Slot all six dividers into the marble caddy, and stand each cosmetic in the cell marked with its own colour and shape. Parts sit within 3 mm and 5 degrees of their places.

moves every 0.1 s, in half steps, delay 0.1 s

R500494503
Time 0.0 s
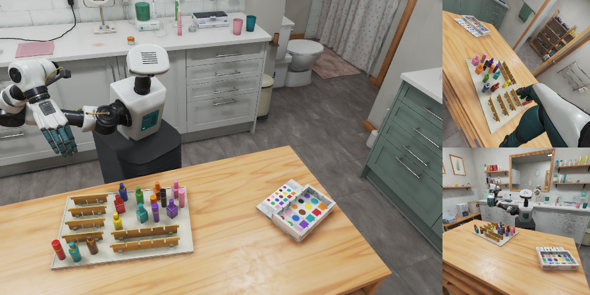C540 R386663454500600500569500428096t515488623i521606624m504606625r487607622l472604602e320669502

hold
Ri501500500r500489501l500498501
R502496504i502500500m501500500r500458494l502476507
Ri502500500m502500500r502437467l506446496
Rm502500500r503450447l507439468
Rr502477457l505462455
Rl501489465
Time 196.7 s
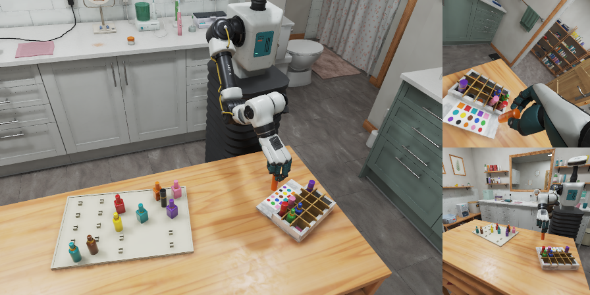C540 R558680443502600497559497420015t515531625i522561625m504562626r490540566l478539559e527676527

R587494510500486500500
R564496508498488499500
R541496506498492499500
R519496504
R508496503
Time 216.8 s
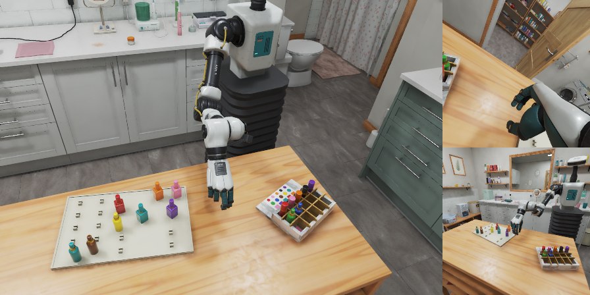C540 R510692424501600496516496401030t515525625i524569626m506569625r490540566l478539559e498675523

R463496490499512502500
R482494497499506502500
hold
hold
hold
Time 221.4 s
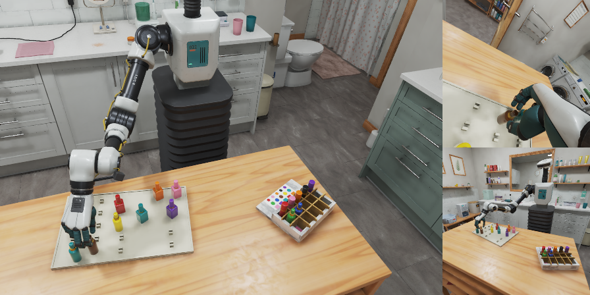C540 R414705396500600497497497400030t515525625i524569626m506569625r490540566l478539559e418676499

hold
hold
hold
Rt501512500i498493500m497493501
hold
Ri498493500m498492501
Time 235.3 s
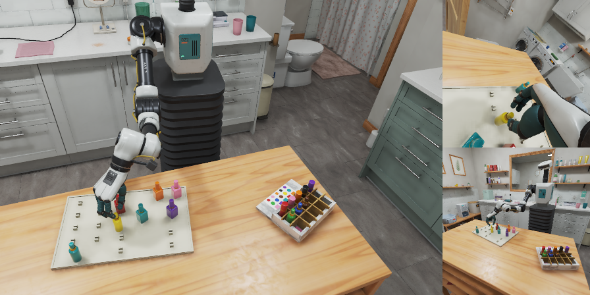C540 R429702417498600497448496415022t515529624i523565626m506565625r490540566l478539559e440674518

R502508501
hold
hold
hold
Rt500506500i498494499m498493500
Rt501508500i498493500m498492500
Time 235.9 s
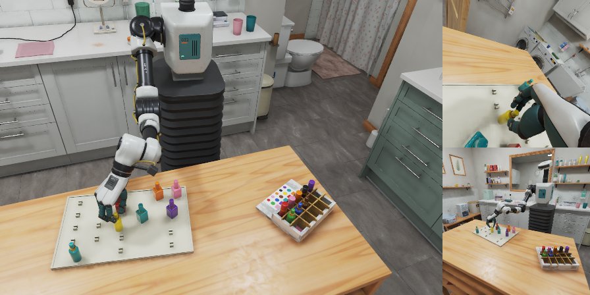C540 R429705417498600497448496415019t515530624i523564626m505564626r490540566l478539559e440675518

Ri498493500
Rm500497500
hold
Rt500502500i500497499
Rt499504500i500496498m500498499
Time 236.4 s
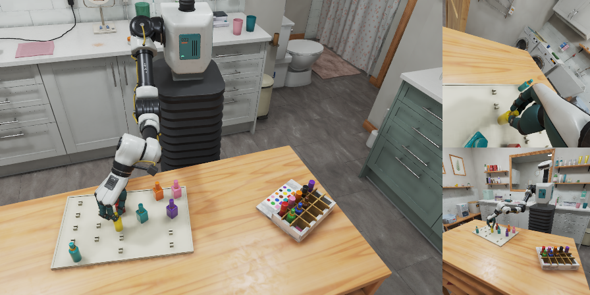C540 R429705417498600497448496415008t516535625i521558626m504558626r490540566l478539559e440675518

Rt499505500
Rt499506499i500496498m499497499
Rt499506498m499497498
Rt500507497i499497499m500496498
hold
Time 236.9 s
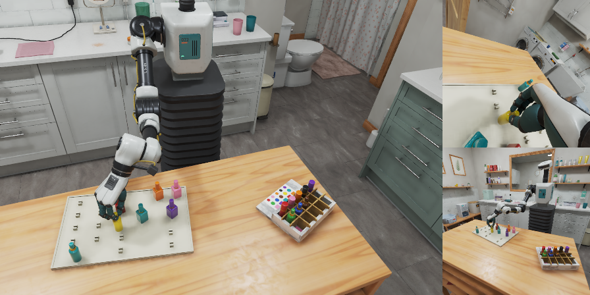C540 R429705417498600497448496415005t515537625i521556625m503557625r490540566l478539559e440674518

hold
R502486504500502500500t499500500i500501501m501499500
R502472504500504500500i501501501m502499500
R503446502500506500500i501501501m502498500
R506426502500508500500m502497499
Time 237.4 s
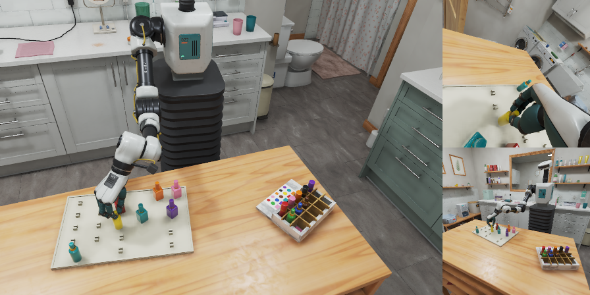C540 R429702417498600497446496416007t514536625i521558626m505558626r490540566l478539559e441674518

R514412501500510500500t500503499i500499500m500496498
R524408501500510500500t500505498m499495497
R537420500500508500500
R543442502
R539468502500502500500
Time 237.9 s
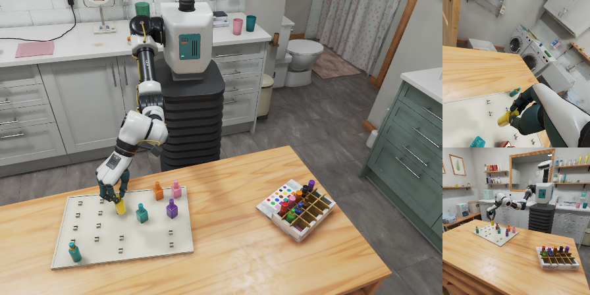C540 R434682416498600497440496420006t515536624i522557626m504557625r490540566l478539559e445665512

R529486502500502500500
R516494502
hold
hold
hold
B500502503
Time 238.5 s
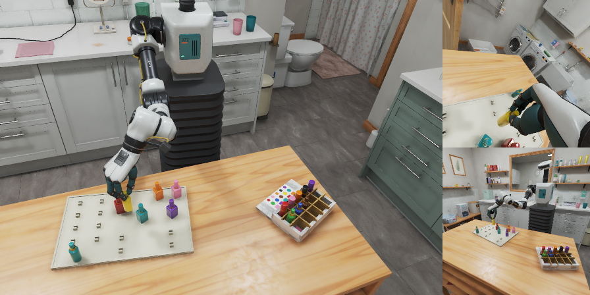C540 R439679416498600497439496421006t515536624i522557626m504557625r490540566l478539559e450662512

B501506512
B502513525
B503520539
B503527551
B504532561
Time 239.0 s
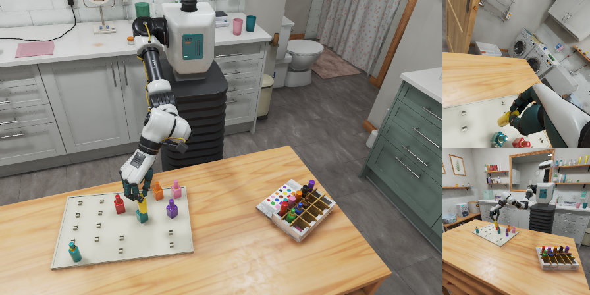C540 R455680415499600497445497417006t515536624i522557626m504557625r490540566l478539559e461662511

B504535568
B504537572
B503539576
B503540577
B504538574
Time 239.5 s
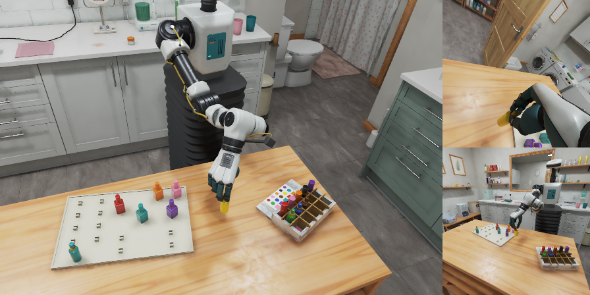C540 R521680419499600497468497405006t515536624i522557626m504557625r490540566l478539559e500662513

B504536569
B503532561
B503527552
B503521541
B502514528
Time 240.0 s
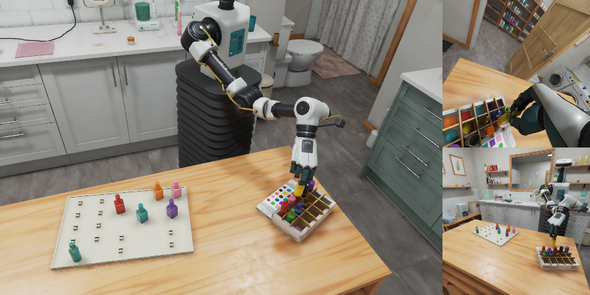C540 R580679439500600496491496400006t515536624i522557626m504557625r490540566l478539559e537662525

B501507515
hold
hold
hold
hold
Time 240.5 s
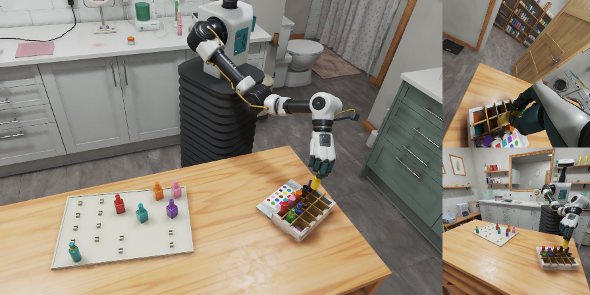C540 R592679445500600496497496400006t515536624i522557626m504557625r490540566l478539559e545662529

hold
hold
hold
hold
hold
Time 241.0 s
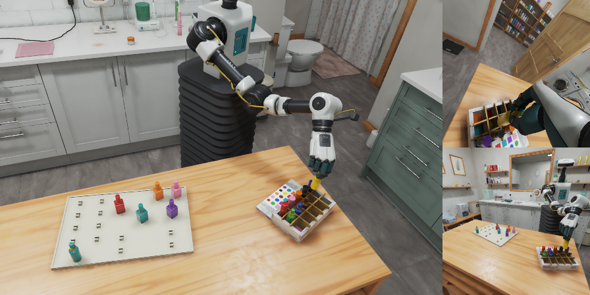C540 R592679445500600496497496400006t515536624i522557626m504557625r490540566l478539559e545662529

hold
hold
hold
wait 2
R502502504496500499500
R502514507492500497500
